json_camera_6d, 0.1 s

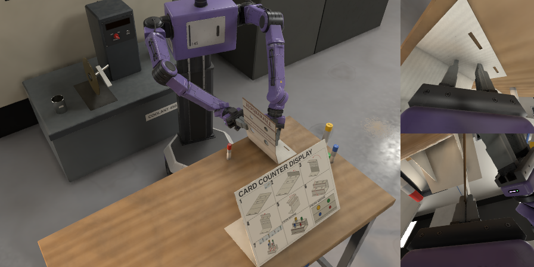R 206 -35 1666, 49 38 -78, 83 -49 28, 6. L 320 38 1720, -10 96 25, 98 14 -15, 41. Base. Camera 2127, -2 -72 -69
{"right": {"position": [0.206, -0.035, 1.666], "rotation": [0.280, 0.783, 0.555, 0.825, -0.492, 0.277], "gripper": 0.006}, "left": {"position": [0.320, 0.038, 1.720], "rotation": [0.176, -0.228, 0.958, 0.980, 0.135, -0.148], "gripper": 0.041}, "base": [0.000, 0.000, 0.000]}

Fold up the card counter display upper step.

{"right": {"position": [0.222, -0.041, 1.674], "rotation": [0.101, 0.868, 0.486, 0.836, -0.338, 0.431], "gripper": 0.000}, "left": {"position": [0.321, 0.042, 1.725], "rotation": [0.183, -0.230, 0.956, 0.979, 0.131, -0.155], "gripper": 0.040}, "base": [0.000, 0.000, 0.000]}
